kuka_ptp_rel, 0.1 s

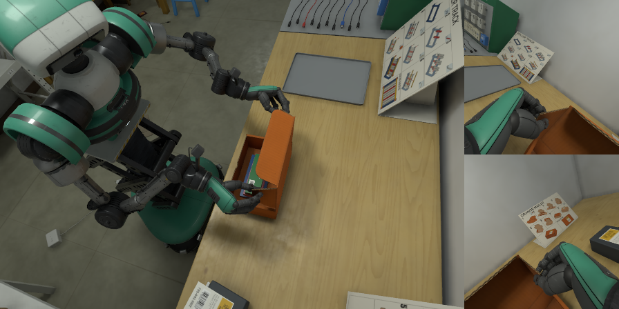R joints 25 15 -19 119 -10 -69 102, 609 -139 191, 72 52 -47, 58 -81 0, 0, tips 16 37 124, 20 52 124, 4 50 125, -12 52 121, -28 49 109. L joints 44 43 -45 119 1 -71 132, 606 136 188, 71 -53 -47, -59 -80 1, 0, tips 16 -40 124, 22 -53 126, 4 -54 125, -12 -57 121, -27 -50 110. Torso joints 233. Base. Camera 744 -395 889, -30 43 -85, 93 34 -15

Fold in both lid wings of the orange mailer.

R: PTP_REL {A1 -0.30, A2 -0.51, A3 -0.20, A4 0.72, A5 -1.13, A6 -1.38, A7 0.45}
R: SET_thumb({thumb_x 0.0, thumb_y -9.0, thumb_z 3.0})
R: SET_index({index_x 0.0, index_y 5.0, index_z 2.0})
R: SET_middle({middle_x -1.0, middle_y 3.0, middle_z 1.0})
L: PTP_REL {A1 -0.12, A2 -1.57, A3 -0.60, A4 0.72, A5 -2.31, A6 -3.36, A7 1.07}
L: SET_thumb({thumb_x -1.0, thumb_y 8.0, thumb_z 3.0})
L: SET_index({index_x 0.0, index_y -6.0, index_z 2.0})
L: SET_middle({middle_x 0.0, middle_y -3.0, middle_z 1.0})
